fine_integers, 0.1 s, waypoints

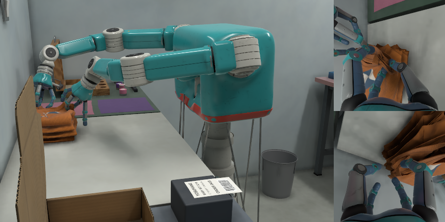R 671 -226 97, 26 45 -85, 2 88 47, 35, tips 0 -32 123, 40 0 123, 0 17 123, -40 0 123. L 547 -184 87, 54 -32 -78, -68 -71 -18, 1, tips 0 6 126, 48 0 123, 0 -9 122, -94 0 111. Base. Camera 528 1245 484, -24 -93 -28, -97 25 0
67131,-22637,9700,1229,28030,6988,3489,0,-3158,12282,3952,0,12293,0,1671,12272,-3981,0,12307,54676,-18386,8651,26447,-11579,10106,132,0,598,12586,4844,0,12331,0,-874,12217,-9366,0,11089,0,0,0

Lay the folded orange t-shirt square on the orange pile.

67139,-24284,10756,1191,27995,6814,3497,0,-3163,12278,3944,0,12297,0,1683,12269,-3948,0,12302,54659,-18424,8736,26480,-11620,10081,0,0,-391,12033,4810,0,12330,0,169,11663,-9595,0,10852,-34,0,0
